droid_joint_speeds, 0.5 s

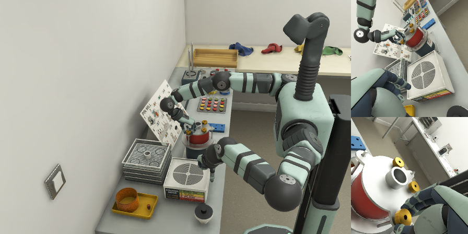R joints 100 -3 2 39 -46 -102 -142, 528 -164 214, 0 -1 -100, -97 -25 0, 19, tips 12 23 104, 20 55 105, 5 55 105, -8 34 53. L joints 132 72 56 132 48 -13 -85, 389 199 293, 0 0 -100, -49 87 0, 41, tips 13 -2 104, 12 -76 106, 5 -37 63, -8 -34 56. Torso joints 816. Base. Camera 303 1048 1118, 19 -81 -55, -98 -20 -5

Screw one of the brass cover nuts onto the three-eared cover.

[0.33, 0.55, 0.38, 0.79, 0.66, 0.97, 1.03, 0.95, 0.000, 0.000, 0.000, -0.001, -0.003, 0.000, 0.000, 0.000, 0.000, 0.000, 0.000, -0.004, 0.00, 0.01, 0.00, 0.00, 0.00, 0.00, -0.01, 0.49, 0.000, 0.000, 0.000, 0.000, 0.000, 0.000, 0.000, 0.000, 0.000, 0.000, 0.000, 0.000, 0.000, 0.000, 0.000, 0.000]
